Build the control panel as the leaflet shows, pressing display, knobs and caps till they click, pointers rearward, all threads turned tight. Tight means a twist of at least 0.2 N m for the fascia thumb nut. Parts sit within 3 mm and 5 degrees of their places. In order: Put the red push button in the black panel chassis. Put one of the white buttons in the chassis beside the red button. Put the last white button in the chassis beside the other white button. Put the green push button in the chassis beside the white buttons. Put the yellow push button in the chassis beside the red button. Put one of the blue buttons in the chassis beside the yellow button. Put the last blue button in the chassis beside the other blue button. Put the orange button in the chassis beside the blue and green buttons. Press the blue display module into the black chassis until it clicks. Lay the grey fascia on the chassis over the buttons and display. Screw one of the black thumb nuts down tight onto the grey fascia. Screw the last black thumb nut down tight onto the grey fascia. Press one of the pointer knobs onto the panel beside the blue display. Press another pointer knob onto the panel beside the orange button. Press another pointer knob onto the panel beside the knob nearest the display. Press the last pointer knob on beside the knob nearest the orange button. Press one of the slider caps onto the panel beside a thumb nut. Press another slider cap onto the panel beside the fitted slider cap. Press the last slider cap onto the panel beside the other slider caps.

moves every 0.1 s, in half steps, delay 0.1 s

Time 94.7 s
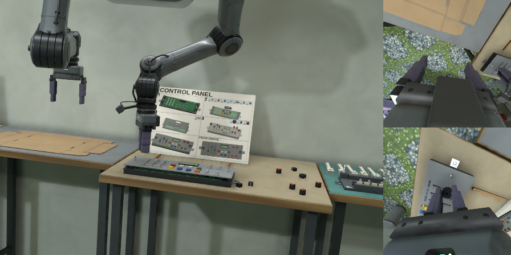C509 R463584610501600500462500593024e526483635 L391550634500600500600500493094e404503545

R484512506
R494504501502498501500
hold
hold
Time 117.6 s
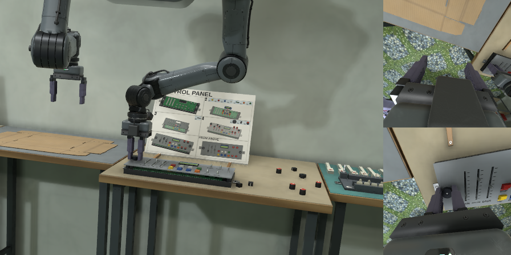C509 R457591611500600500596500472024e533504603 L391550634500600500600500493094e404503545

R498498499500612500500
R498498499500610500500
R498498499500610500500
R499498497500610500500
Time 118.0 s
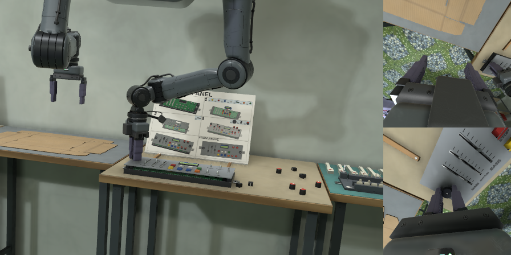C509 R457592611500600500543500410024e534509588 L391550634500600500600500493094e404503545

R499498497500610500500
R501498498500610500500
R501498498500612500500
R501498498500612500500
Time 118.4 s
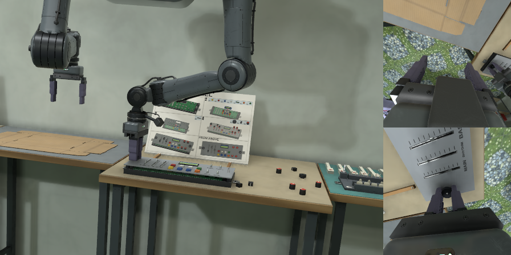C509 R457592612500600500461500408023e534510576 L391550634500600500600500493094e404503545

R499498497500610500500
R499498497500610500500
R499498497500612500500
R499498497500612500500
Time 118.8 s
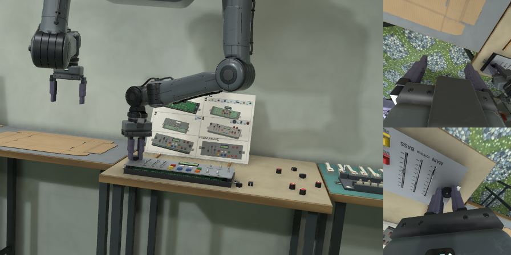C509 R458592612500600500409500458023e532511568 L391550634500600500600500493094e404503545

R499498497500602500510
R499498497500564500509
hold
R499500497500504500500
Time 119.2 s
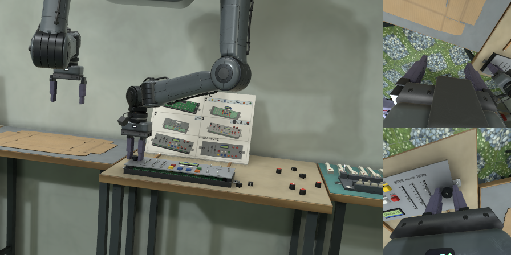C509 R458591611500600500404500527033e529511563 L391550634500600500600500493094e404503545

R500500500500494500500
R499500502500454500500
R501500503500410500500
R501500503500392500500
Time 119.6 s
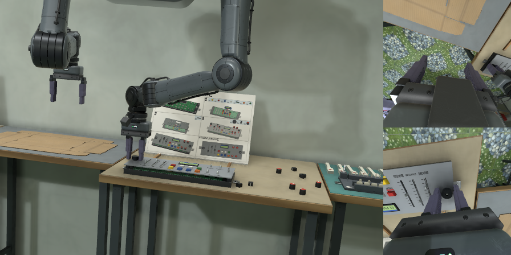C509 R457592611501600500400501503032e530511564 L391550634500600500600500493094e404503545

R500500500499390502500
R501500498499392502500
R500500500500392500500
R500500500498392499500
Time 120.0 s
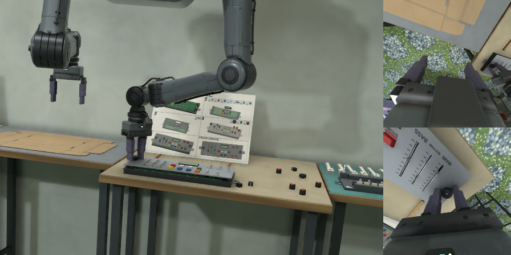C509 R458592611500600500424500435032e534511570 L391550634500600500600500493094e404503545

R499500502498392499500
R500500500499392502500
R500500500499392502500
R500500500498392499500e499492559
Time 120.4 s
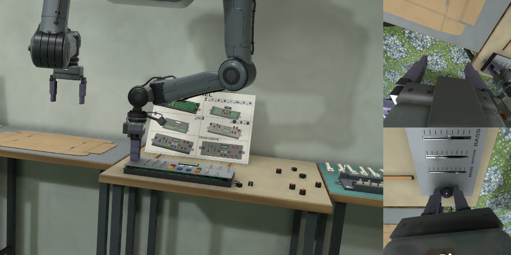C509 R457591611500600500499500400032e535510578 L391550634500600500600500493094e404503545

R497500501498392499500
R499500502500392500500
R501500498500392500500
R501500498498392499500
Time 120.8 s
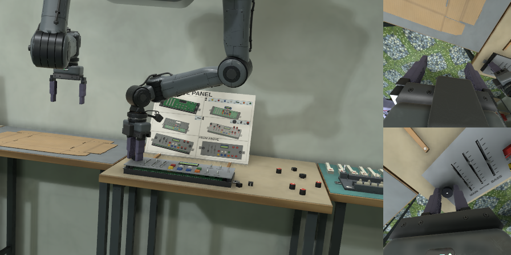C509 R457592611500600501581500441032e535508593 L391550634500600500600500493094e404503545

R499500502497392501500
R499500502497392501500
R500498500498392499500
R500498500500392500500
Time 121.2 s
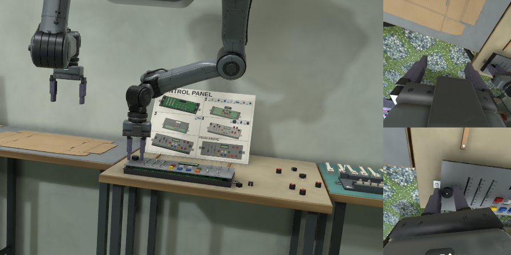C509 R458592611500600500598500521032e532502609 L391550634500600500600500493094e404503545

R500500500500392500500
R500500500498392499500
R498500499497392501500
R500500500499390502500e475466544
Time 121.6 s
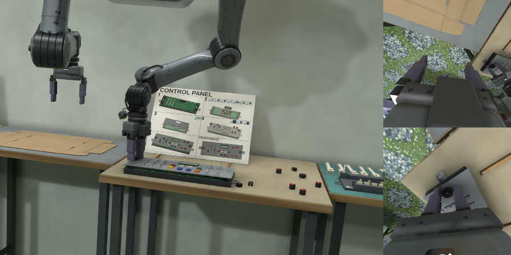C509 R457591611501600500549500587032e527494622 L391550634500600500600500493094e404503545

R500500500500392500500
R500498500500392500500
R499498502500398500468
R502500501498438499500
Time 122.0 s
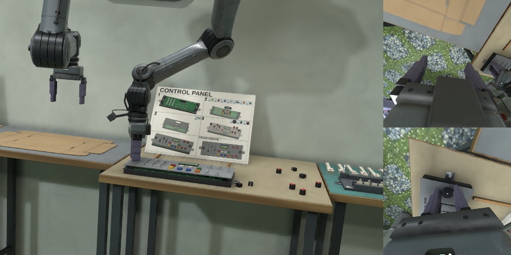C509 R458591611500600501468499595032e521486632 L391550634500600500600500493094e404503545

R501500498498480499500
hold
hold
hold
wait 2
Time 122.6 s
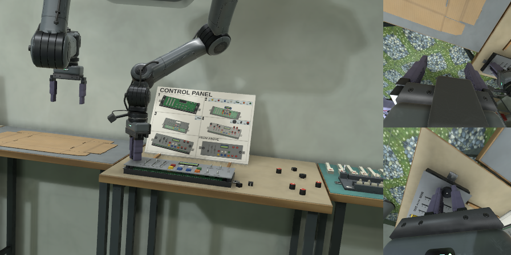C509 R458591611500600500452500588023e518483634 L391550634500600500600500493094e404503545

R499500497500546500500
R499500497500592500500
R498500499500606500500
R498500499500608500500
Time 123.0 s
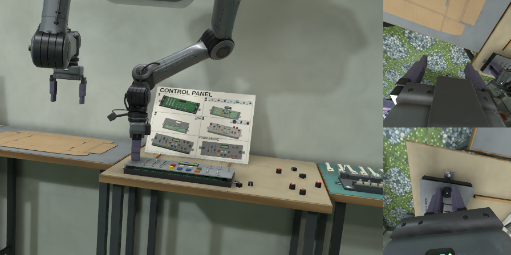C509 R458591611501600500494500600023e521486631 L391550634500600500600500493094e404503545

R498500499500610500500e535542449
R498500499502610501500
R498500499502610501500
R498500499500608500500
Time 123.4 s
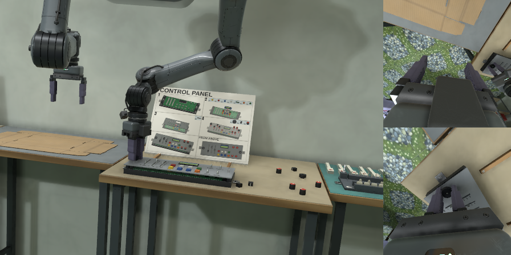C509 R458591611500600500562500578023e528495621 L391550634500600500600500493094e404503545

R498500499500608500500
R498500499500610500500
R500500500500610500500
R500500500500608500500
